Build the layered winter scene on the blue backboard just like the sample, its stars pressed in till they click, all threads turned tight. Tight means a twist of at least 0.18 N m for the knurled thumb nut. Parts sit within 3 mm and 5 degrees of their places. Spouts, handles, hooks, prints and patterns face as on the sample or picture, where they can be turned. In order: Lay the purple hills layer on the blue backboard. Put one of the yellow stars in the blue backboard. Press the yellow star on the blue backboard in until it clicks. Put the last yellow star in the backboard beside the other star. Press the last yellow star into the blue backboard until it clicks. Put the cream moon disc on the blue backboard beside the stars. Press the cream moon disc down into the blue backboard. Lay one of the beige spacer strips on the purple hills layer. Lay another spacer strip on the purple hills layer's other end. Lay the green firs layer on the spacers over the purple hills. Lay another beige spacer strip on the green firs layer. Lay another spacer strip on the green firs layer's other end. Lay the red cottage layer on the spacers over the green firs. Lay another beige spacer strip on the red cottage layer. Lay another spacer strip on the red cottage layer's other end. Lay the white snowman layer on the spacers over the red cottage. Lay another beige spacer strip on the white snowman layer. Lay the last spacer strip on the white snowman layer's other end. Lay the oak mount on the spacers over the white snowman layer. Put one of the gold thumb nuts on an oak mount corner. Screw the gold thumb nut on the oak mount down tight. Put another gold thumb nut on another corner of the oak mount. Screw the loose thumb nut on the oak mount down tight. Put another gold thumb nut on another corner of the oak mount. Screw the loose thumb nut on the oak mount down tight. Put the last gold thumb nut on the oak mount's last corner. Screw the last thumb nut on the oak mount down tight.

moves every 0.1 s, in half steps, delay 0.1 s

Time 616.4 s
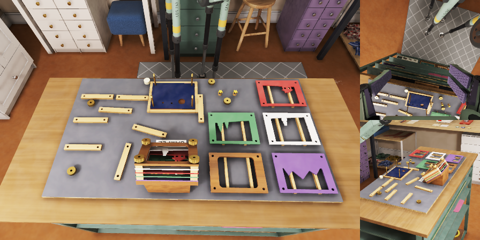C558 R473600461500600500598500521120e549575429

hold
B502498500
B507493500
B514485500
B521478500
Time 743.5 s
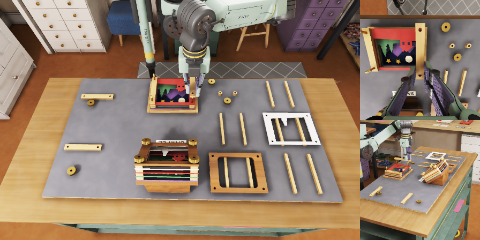C558 R507634365500600500600500497018e576597418

R500512500
R500512500
R500512500
R500512500
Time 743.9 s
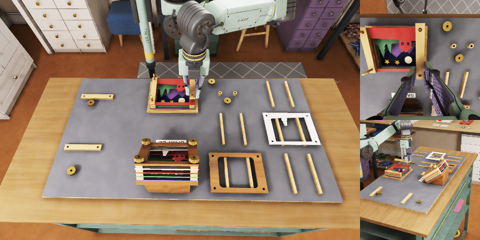C558 R507637365500600500600500497018e577598418

R500510500
R500510500
R500512500
R500512500
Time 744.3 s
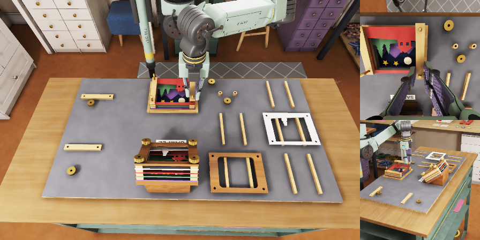C558 R507639365500600500600500497018e577599418

R500512500
R500510500
R500510500
R500512500
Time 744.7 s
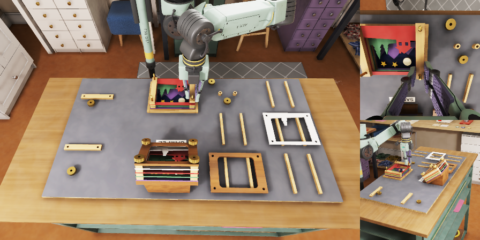C558 R507642365500600499600500497018e577601418

R500512500
R500510500
R500508500
hold
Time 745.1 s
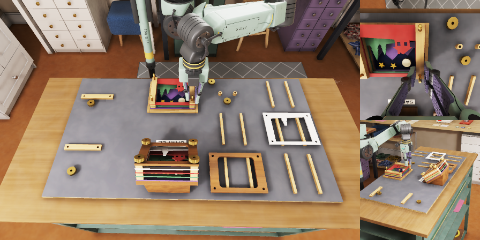C558 R507644365500600500600500497018e578602418

hold
hold
R500500500500500500510
R500500500500500500507
hold
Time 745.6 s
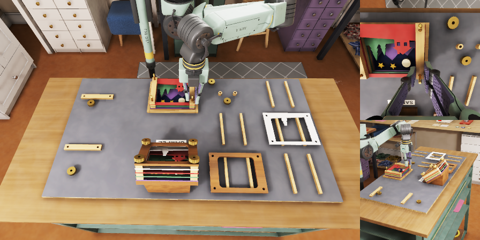C558 R507644365500600500600500497020e578602418

hold
hold
hold
R500486500
R500468500
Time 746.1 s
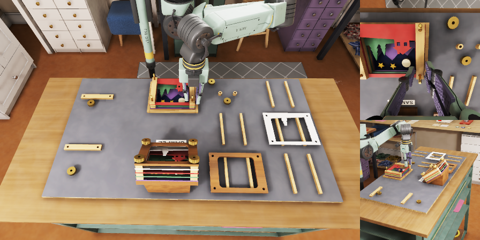C558 R507644365500600500600500497025e578602418

R502446499
R506434498500494500500e490464506
R525442491500476500500e492462521
R549460483500454500503e498468534
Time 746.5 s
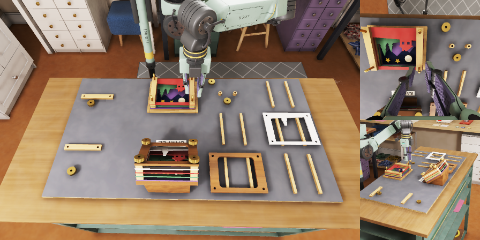C558 R508632365500600499600500501025e576597418

R563480479501432502500e501472542
R564492478500416500500e499468546
R561502480500410500500e496470543
R560506478500408500500e494470539
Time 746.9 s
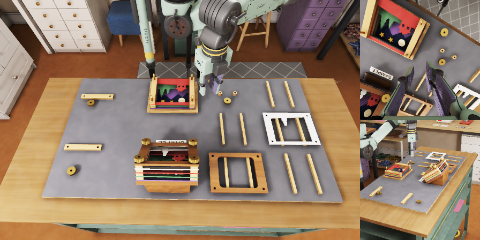C558 R520629360500600500586500551028e576591427

R561508477500406500500e501494523
R560508478500408500500e504504514
R561510480500410500500e501496516
R561510480499406498500e505504511
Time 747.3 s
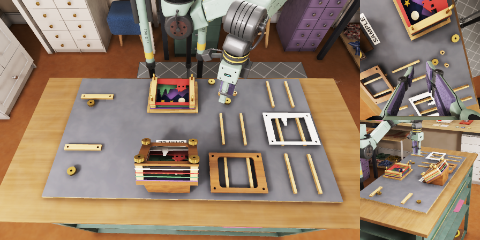C558 R533630355499600500535500594028e576588432

R559510481499408498500e504506507
R560510478500408500500e500498507
R560508478500410500500e503508501
R560508478500408500500e503508498
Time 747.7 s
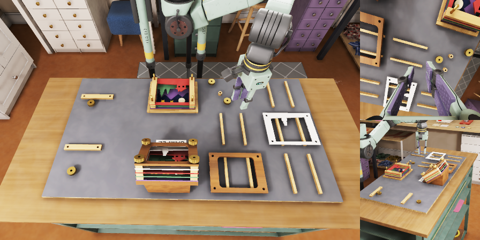C558 R546632351499600500468500595028e577588434

R560512478500408500500e503506498
R559512481499408498500e504510495
R558516479499408498500e503510493
R558522479500410500500
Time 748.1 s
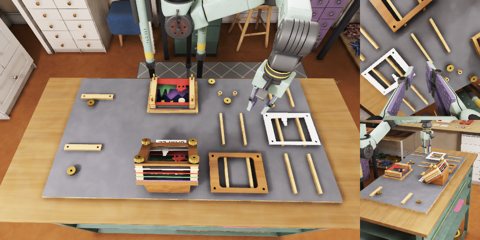C558 R559635346499600499416500554028e578590433

R556532481500422500500
R551540484499438498500
R533538488499466498500
R513530494500488500500
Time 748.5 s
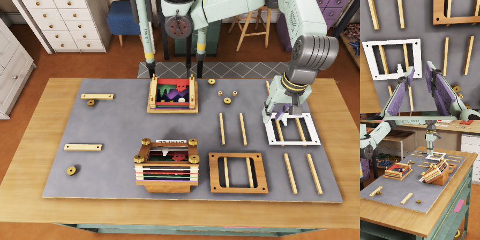C558 R570642342499600500400499505028e578591432

R502516499
hold
R498500501499500498500
hold
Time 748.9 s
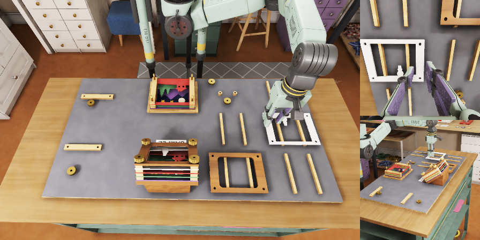C558 R571645342499600500400499502028e579593432

hold
R500498500
hold
hold
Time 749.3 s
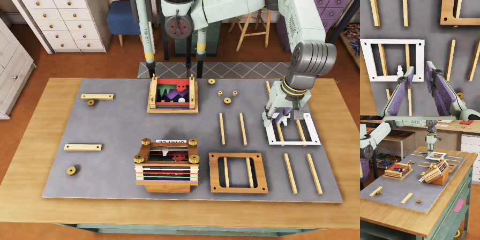C558 R571645342500600499400500502028e579593432

R500508500
R500518500
R500528500
R502532499
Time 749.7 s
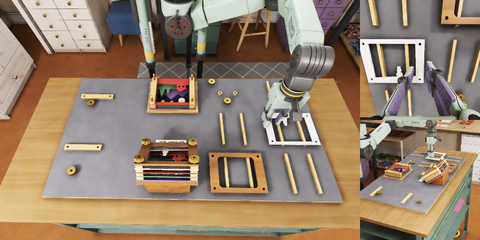C558 R571647342500600499400500502028e579593432

R502528499
R500518500
R500508500
R500502500
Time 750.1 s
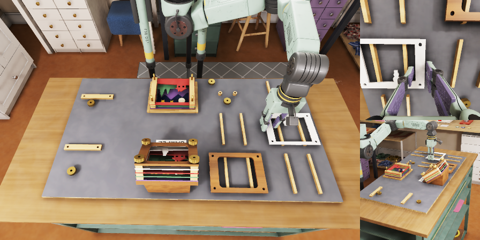C558 R571652342500600499400500502028e580596432

hold
R500500500500500500487
hold
hold
hold
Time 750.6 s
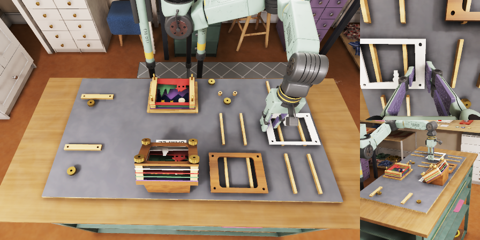C558 R571652342500600499400500502023e580596432

hold
hold
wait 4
R498486501
R494470502
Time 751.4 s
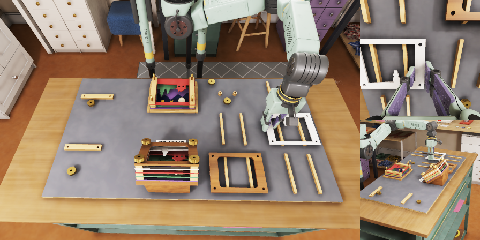C558 R571652342500600499400500502021e580596432

R477450508
R458438515e497492502
R432442524e499494506
R415454531
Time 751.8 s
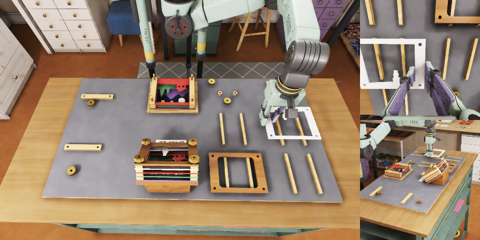C558 R566643343500600499400500502021e579593433

R406470534
R397480535e497492502
R397486535e502510489
R395488536e499502487
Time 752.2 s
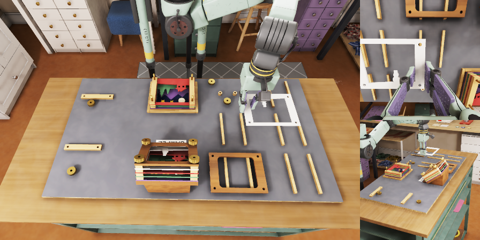C558 R547635351501600499400501502021e578589435

R395488536
R395486536e491492475
R395488536e495504463
R397488535e487492461
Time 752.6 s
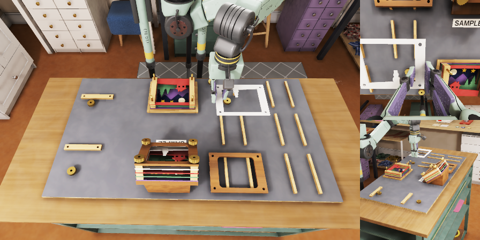C558 R525633359501600499400501502021e576588432

R397488535e484490453
R393486537e479494442
R397488535e477500431
R398490534e470496427
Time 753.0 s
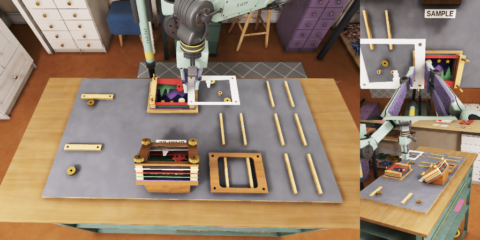C558 R503630367501600499400501502021e573587421

R395494536e463498419
R399500536e455496422
R415514531e458502430
R436526522e468518435
